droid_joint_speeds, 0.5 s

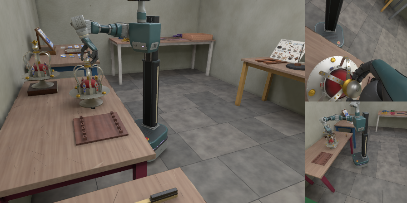R joints 97 20 -86 70 109 -98 -88, 580 -34 1023, 29 -24 -93, -71 60 -37, 43, tips 15 18 124, 24 75 126, 7 76 125, -10 40 66, -21 39 59. Torso joints 660. Base. Camera 1420 993 1308, -77 -49 -40, -55 84 3

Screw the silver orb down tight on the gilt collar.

[0.14, -0.06, -0.23, 0.06, -0.04, -0.27, -1.88, 0.56, 0.000, 0.000, 0.000, 0.000, 0.000, 0.000, 0.000, 0.000, 0.000, 0.000, 0.000, 0.000, 0.000, 0.000, 0.000, 0.001, 0.000, 0.000, 0.000]
